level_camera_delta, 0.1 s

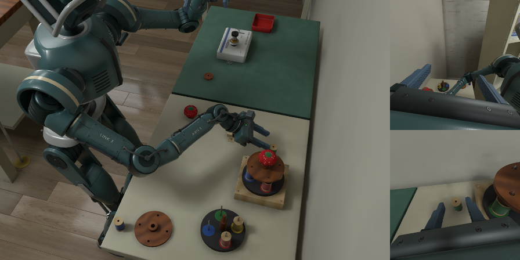R 245 1027 839, 84 54 -8, -10 0 -99, 50. L 30 612 1021, -17 7 -98, -96 23 18, 110. Base. Camera 1947, 0 76 65, 100 0 0

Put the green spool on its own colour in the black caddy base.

R499514499500500500500 L500500500 B500500500
